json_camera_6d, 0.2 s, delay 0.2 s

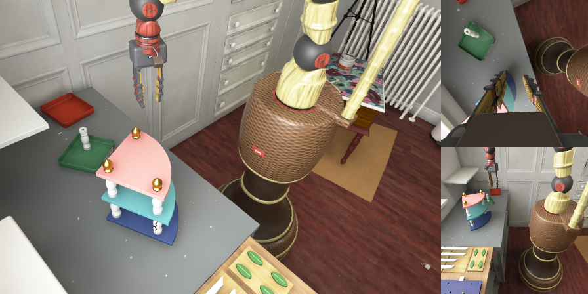R -217 -153 930, -14 70 70, 86 -26 43, 42. Base. Camera 1628, 14 -70 -70
{"arm": {"position": [-0.217, -0.153, 0.930], "rotation": [-0.485, -0.665, 0.568, 0.863, -0.261, 0.432], "gripper": 0.042}, "base": [0.000, 0.000, 0.000]}

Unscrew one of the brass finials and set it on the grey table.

{"arm": {"position": [-0.224, -0.114, 0.858], "rotation": [0.279, -0.651, 0.706, 0.951, 0.289, -0.110], "gripper": 0.042}, "base": [0.000, 0.000, 0.000]}
